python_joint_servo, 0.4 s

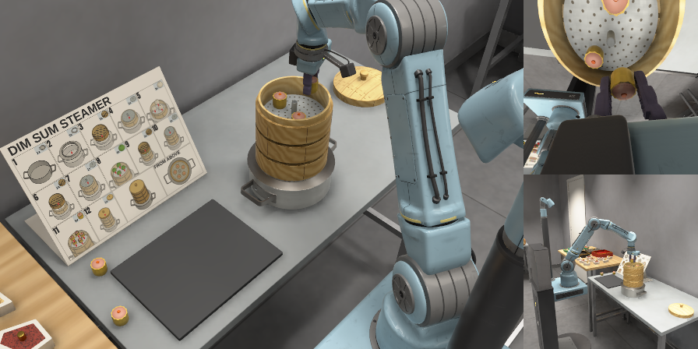R joints 28 28 3 90 -21 72 -64, 537 -230 312, 0 0 -100, 34 -94 0, 30. Torso joints 535. Base. Camera -120 596 1085, 49 -51 -70, -72 -70 1
arm.servo_j([0.480, 0.495, 0.046, 1.575, -0.374, 1.258, -1.125])
arm.gripper.move(0.030)
torso.move(0.535)
base.move(0.000, 0.000, 0.000)

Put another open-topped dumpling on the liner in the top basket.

arm.servo_j([0.495, 0.502, 0.043, 1.581, -0.369, 1.241, -1.137])
